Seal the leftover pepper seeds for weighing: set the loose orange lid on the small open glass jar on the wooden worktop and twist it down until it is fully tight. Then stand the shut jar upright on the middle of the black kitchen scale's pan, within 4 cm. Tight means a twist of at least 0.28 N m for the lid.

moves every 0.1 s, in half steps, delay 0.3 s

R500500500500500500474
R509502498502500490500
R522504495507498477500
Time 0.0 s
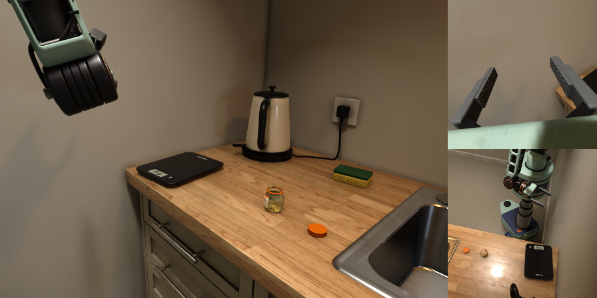C519 R427521406461507592591514538080e417430334

R543508491508498455500
R562514489505498431500
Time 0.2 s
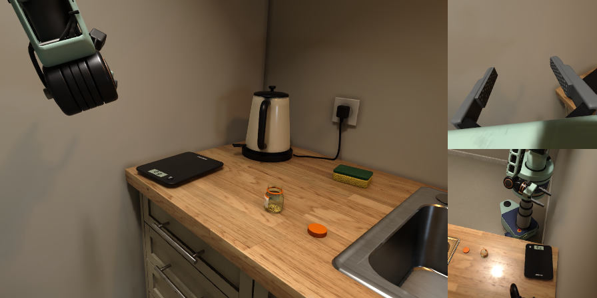C519 R427521406461507592591514538080e417430334

R574522488499496412500
R579526485490494399500
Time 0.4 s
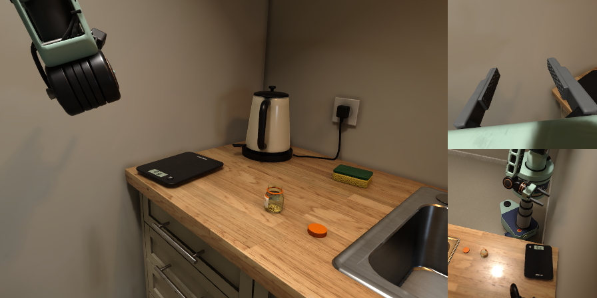C519 R429521406461508592592507539059e418430334

R582530484481492395500
R582530482472490395500
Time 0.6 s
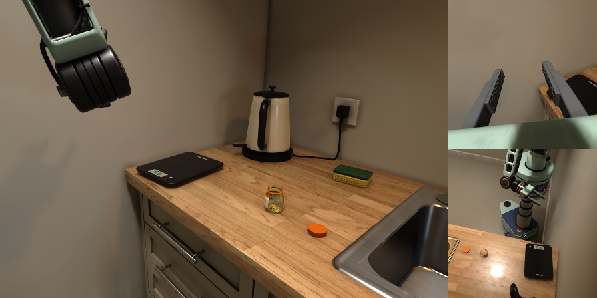C519 R435523405463514592591488539054e418430333

R578530481466486398500
R577530478459484400500
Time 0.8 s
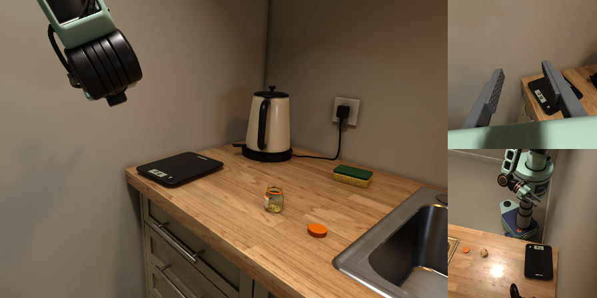C519 R441525404467527590584464541054e416429333

R577530476455480402500
R578528474450476405500
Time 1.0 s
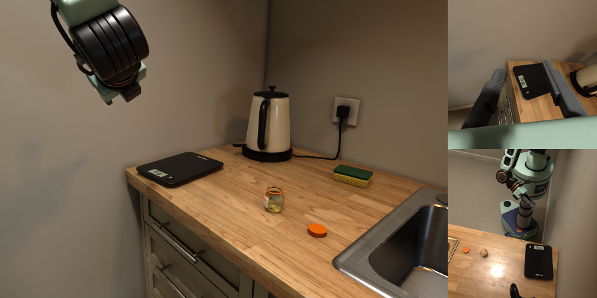C519 R448528402475543587568444547054e412426333

R578526473447472408500
R580526473444468412500
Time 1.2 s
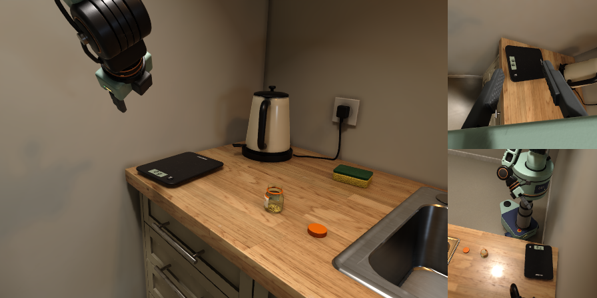C519 R454530400485559580549434557054e407423333

R580524473441464415500
R582522471438460418500
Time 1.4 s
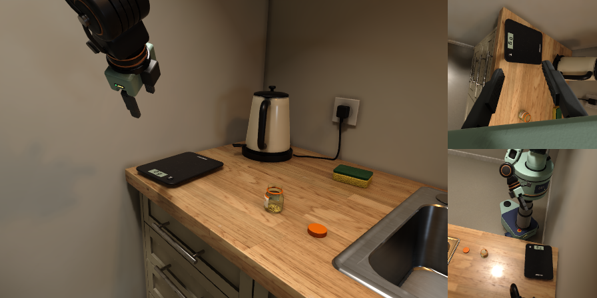C519 R460533398498572570526433570054e402420334

R584522472437454424500
R588524473436446430500
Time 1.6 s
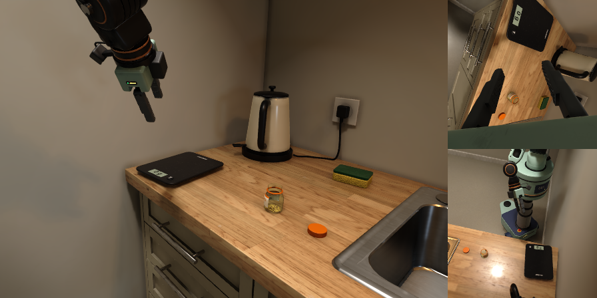C519 R467535396511581558503441581054e399419336

R592526474440434439500
R596532475444424448500
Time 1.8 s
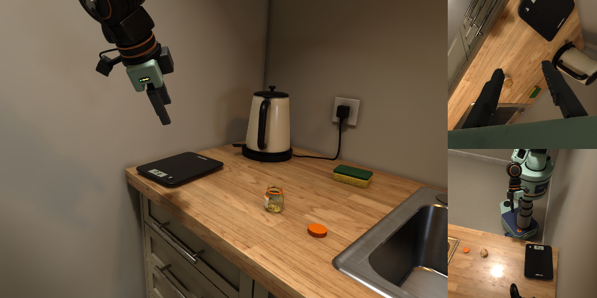C519 R474537393524586545481458589054e397419339

R598536473446416459500
R601538472446412465500
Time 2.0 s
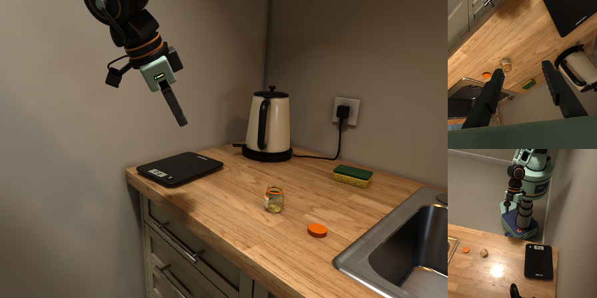C519 R481539391535587534461481590054e396421343

R598538475443412469500
R596540476443412471500
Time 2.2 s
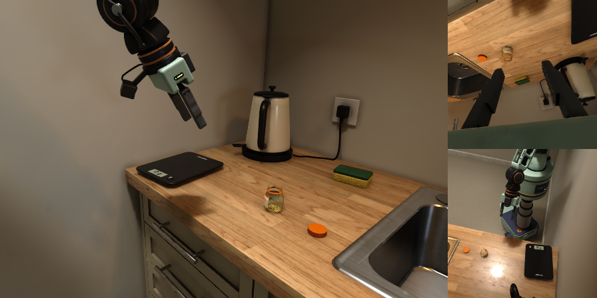C519 R489541389541587528441502580054e398424346

R594542474441412472500
R594546474440412474500
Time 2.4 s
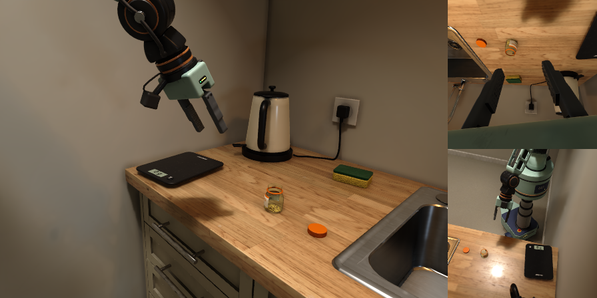C519 R497544387542587525423520561054e404428347

R592548474439412478500
R590550473439412480500
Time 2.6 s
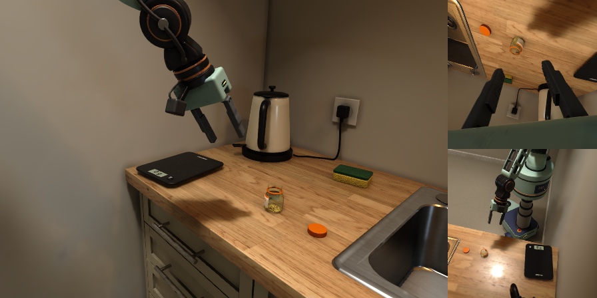C519 R505548385544587521413534536054e410432348

R588552475438412482500e561574510
R588556475438412484500e562578508
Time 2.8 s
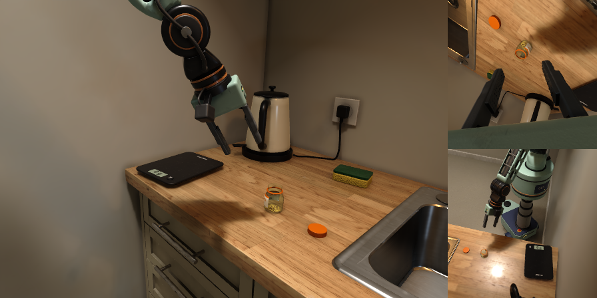C519 R513552383545588517411544506054e416437349

R585560478440412486500e563582502
R583564480439410488500e565586494
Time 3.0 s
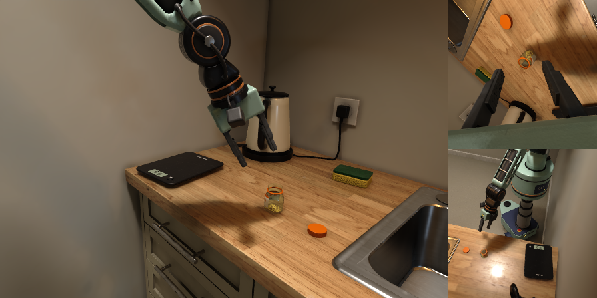C519 R521556380546588513415547476054e421442349

R576570480441410491500e562588487
R569576483443408491500e561592483
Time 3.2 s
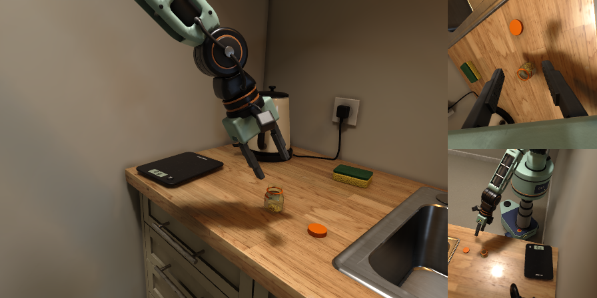C519 R528561378546588509427544448054e426449350

R558576487448416494500
R547572490456424496500
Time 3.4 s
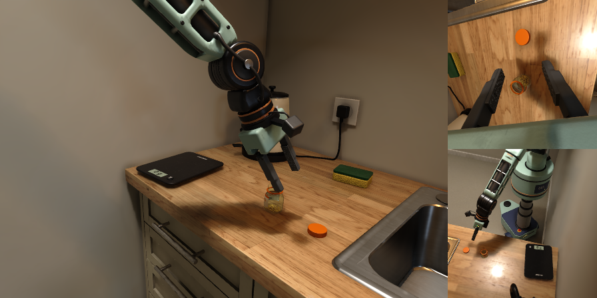C519 R535566377547588506445534424054e432456350

R532558495466440496500
R519544498476456497500
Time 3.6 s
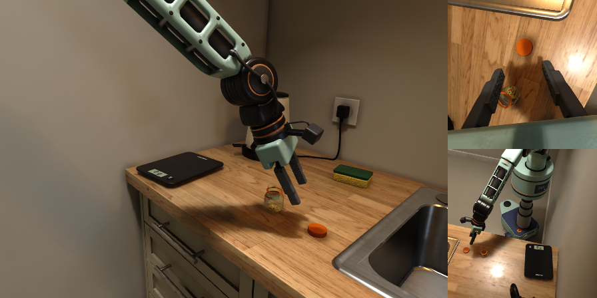C519 R540572375547588503468521408054e437463348

R511526498486472499500
R504512501492486498500
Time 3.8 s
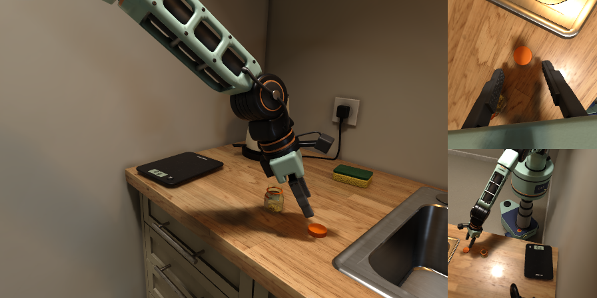C519 R544579375547588502488509401054e441471347

hold
R500500500
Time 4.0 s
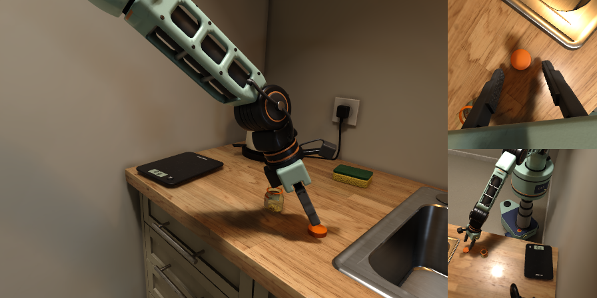C519 R546582374548588502501502400054e444475345

hold
hold
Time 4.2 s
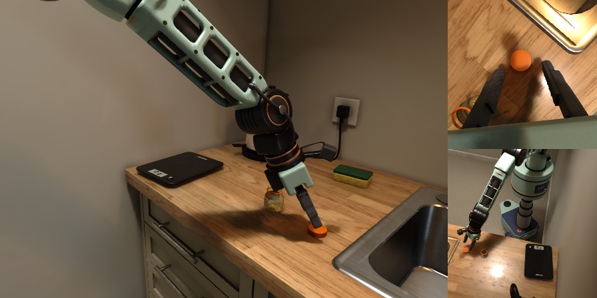C519 R546583374548588502505500400054e445477345

hold
R500500502
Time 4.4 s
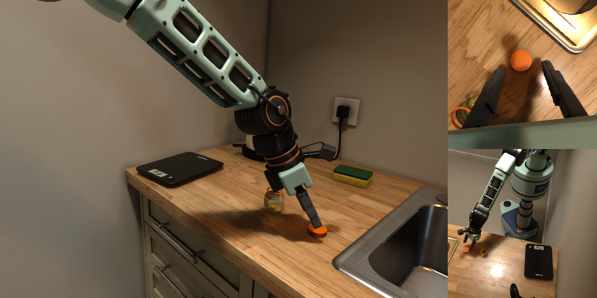C519 R546583375548588502505500400054e444477345

R497498505
R497498505
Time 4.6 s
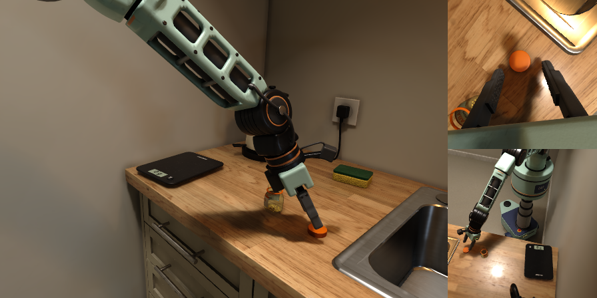C519 R546583374548588502504500400054e444477345

hold
hold
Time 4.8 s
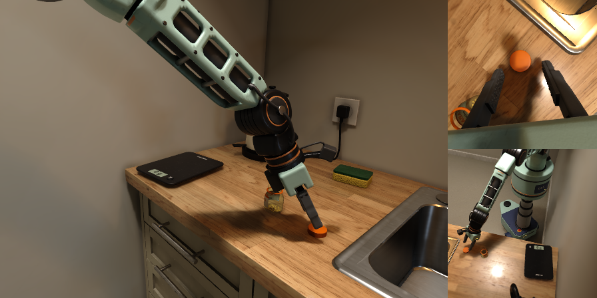C519 R546583374548588502505500400054e444477345

hold
R509510498500500500493
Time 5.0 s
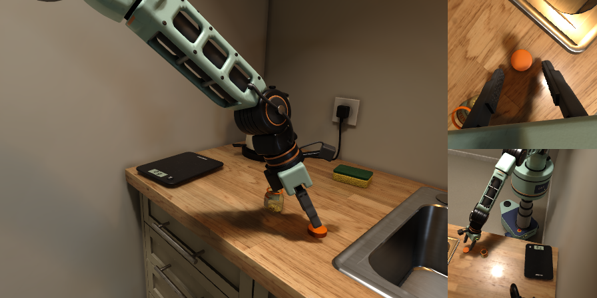C519 R546583375548588502505500400054e444477345

R516522500
R527534500
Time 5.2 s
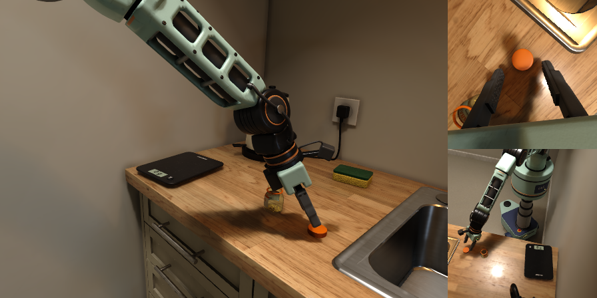C519 R546583375548588502505500400054e444477346

R529538500
R524536501
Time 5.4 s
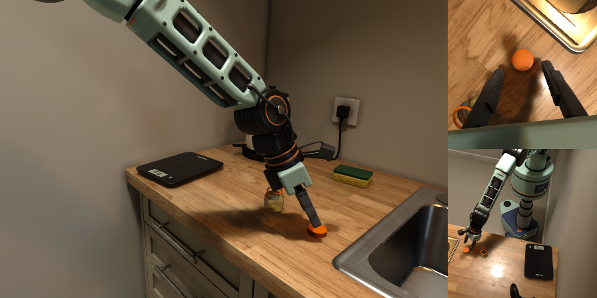C519 R546584375548588502505500400054e444477346

R516530500
R510524500
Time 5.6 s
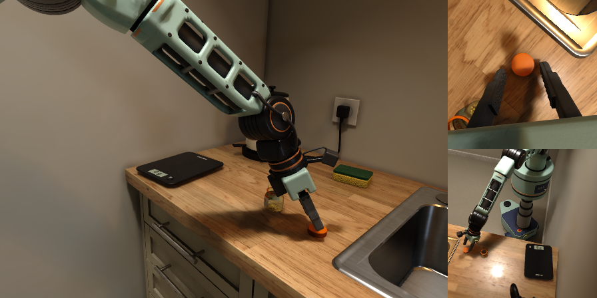C519 R549587375548588502505500400047e446481345

R504516499
R502510500
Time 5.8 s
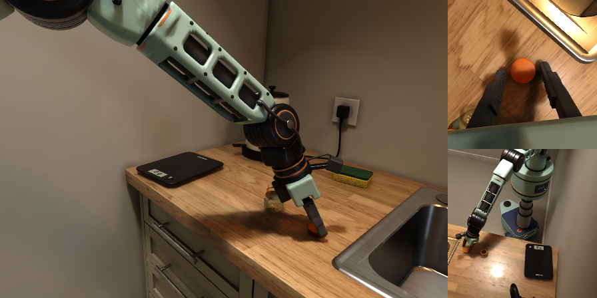C519 R551590375548588502505500400047e447486345

hold
hold
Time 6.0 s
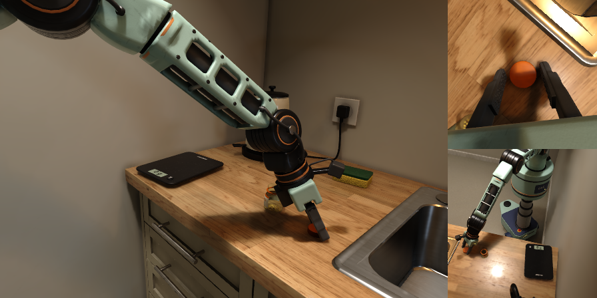C519 R552592375548588502505500400047e448489344

hold
R500506498500500500490
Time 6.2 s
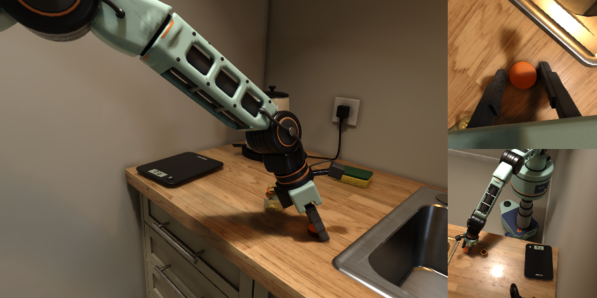C519 R552592375548588502505500400047e448489344

R500506498500500500490
R500506498500500500490
R500504500500500500460
R500500500500500500490
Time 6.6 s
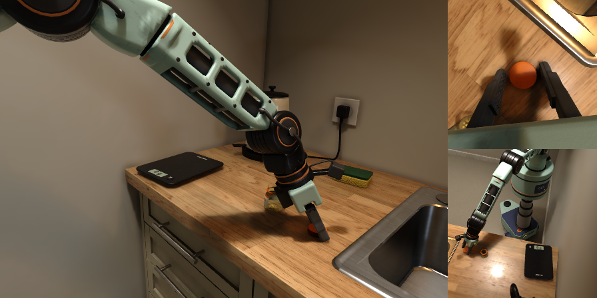C519 R552592375548588502505500400047e448490344

R500500500500500500490
R500490500500500500490
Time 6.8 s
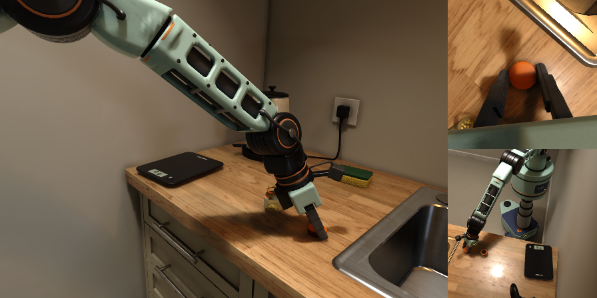C519 R552593375548588502505500400037e448490344

R498474502
R490448508500496500500
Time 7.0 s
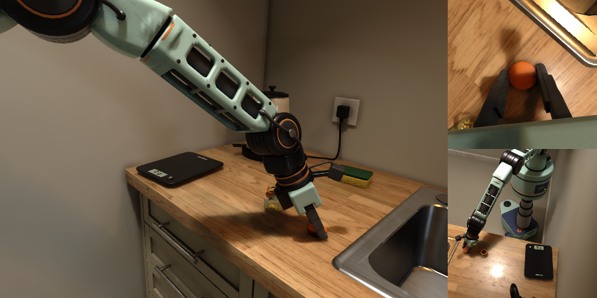C519 R552593375548588502505500400036e448490344

R478422517500490500500
R460408532500482500500
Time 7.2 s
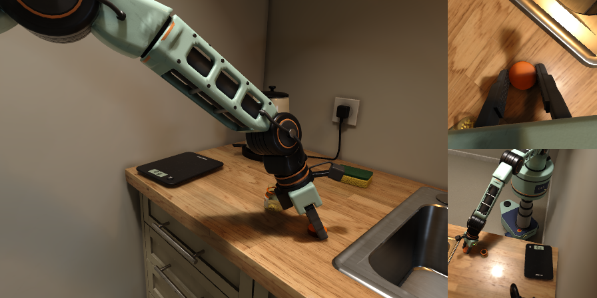C519 R552593375548588502505500400035e448490344

R440408546500476502500
R423420560500470502500
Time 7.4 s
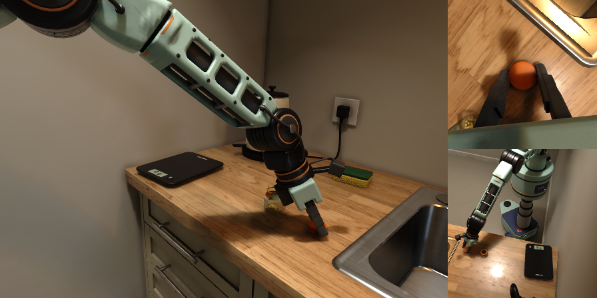C519 R551590376548588502505500400035e447487344

R410438570500470502500
R410458572500470500500
